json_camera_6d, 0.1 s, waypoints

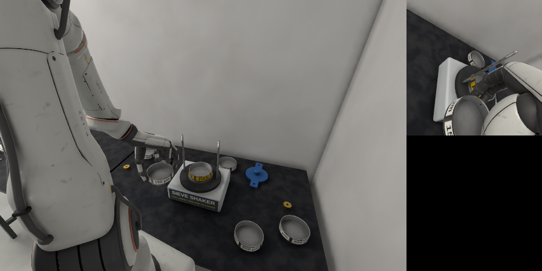R -172 136 727, 13 93 35, 74 -33 59, 94, tips 22 9 177, 34 124 178, 9 124 178, -14 61 79, -31 60 72. Base. Camera 671, 0 -87 -50
{"arm": {"position": [-0.172, 0.136, 0.727], "rotation": [-0.662, -0.184, 0.727, 0.739, -0.326, 0.590], "gripper": 0.094, "thumb": [0.022, 0.009, 0.177], "index": [0.034, 0.124, 0.178], "middle": [0.009, 0.124, 0.178], "ring": [-0.014, 0.061, 0.079], "little": [-0.031, 0.060, 0.072]}, "base": [0.000, 0.000, 0.000]}

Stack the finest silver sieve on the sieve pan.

{"arm": {"position": [-0.103, 0.110, 0.714], "rotation": [-0.653, -0.176, 0.737, 0.744, -0.328, 0.581], "gripper": 0.080, "thumb": [0.023, 0.026, 0.177], "index": [0.033, 0.118, 0.178], "middle": [0.009, 0.113, 0.177], "ring": [-0.014, 0.061, 0.079], "little": [-0.031, 0.060, 0.072]}, "base": [0.000, -0.001, 0.000]}
